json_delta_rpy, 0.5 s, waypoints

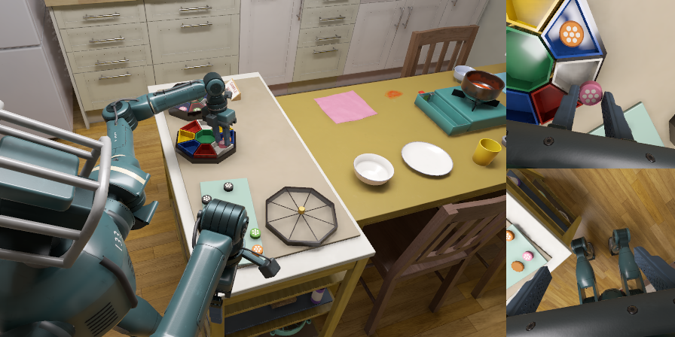R 352 21 254, 0 0 -100, 0 -100 0, 110. L 194 645 84, 15 -10 -98, 89 -42 18, 31. Base. Camera 438 -337 937, -10 71 -70, 98 18 5

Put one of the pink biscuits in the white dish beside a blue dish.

{"right": {"position": {"x": 0.0, "y": -0.1, "z": 0.0}}, "left": {"position": {"x": -13.4, "y": 16.0, "z": -7.7}, "rotation": {"roll": 0.8, "pitch": -1.7, "yaw": -6.2}}, "base": {"forward": -0.2, "left": 0.2, "turn_left": 0.0}}
